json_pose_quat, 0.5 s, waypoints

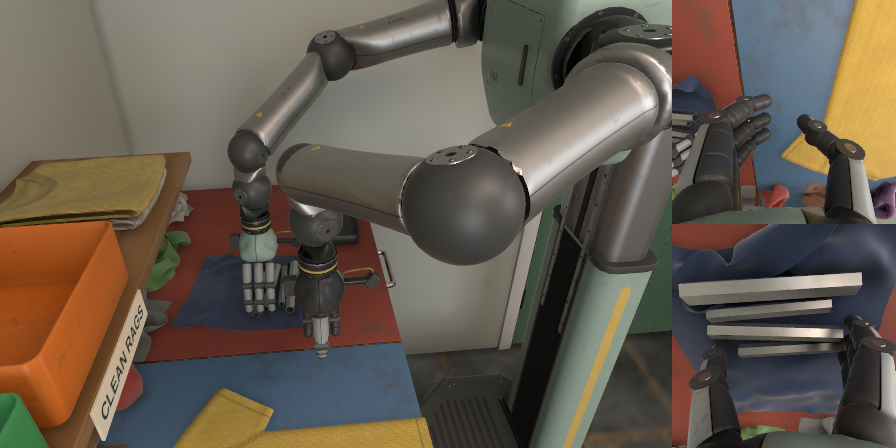R 587 -45 820, 1 3 -100, 5 100 3, 126, tips 0 -76 145, 23 74 146, 0 77 145, -23 74 146. L 471 210 906, 0 1 -100, 3 100 1, 30, tips 0 25 145, 23 -23 147, 0 -23 147, -23 -23 147. Base. Camera 477 799 1511, -5 -84 -54, -100 8 -3
{"right": {"position": [0.587, -0.045, 0.820], "rotation": [0.002, 0.023, 1.000, 0.015], "gripper": 0.126, "thumb": [0.000, -0.076, 0.145], "index": [0.023, 0.074, 0.146], "middle": [0.000, 0.077, 0.145], "ring": [-0.023, 0.074, 0.146]}, "left": {"position": [0.471, 0.210, 0.906], "rotation": [0.002, 0.013, 1.000, 0.004], "gripper": 0.030, "thumb": [0.000, 0.025, 0.145], "index": [0.023, -0.023, 0.147], "middle": [0.000, -0.023, 0.147], "ring": [-0.023, -0.023, 0.147]}, "base": [0.000, 0.000, 0.000]}

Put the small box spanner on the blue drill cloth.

{"right": {"position": [0.578, -0.055, 0.845], "rotation": [-0.001, 0.020, 1.000, 0.007], "thumb": [0.000, -0.080, 0.143], "index": [0.023, 0.077, 0.144], "middle": [0.000, 0.077, 0.144], "ring": [-0.023, 0.079, 0.144]}, "left": {"middle": [0.000, -0.023, 0.146]}}
